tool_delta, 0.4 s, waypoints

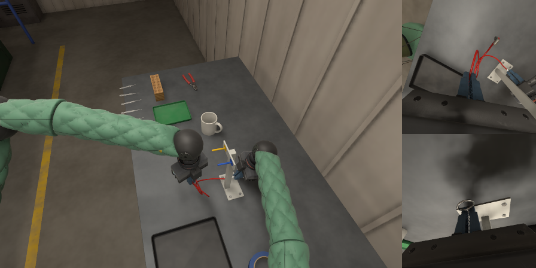R 146 895 481, -38 92 3, 16 10 -98, 4. L -42 726 376, 0 100 0, 81 0 58, 4. Camera 916, -1 78 62, 100 1 0

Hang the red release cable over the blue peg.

R500499500500500500496 L480533418500500530496
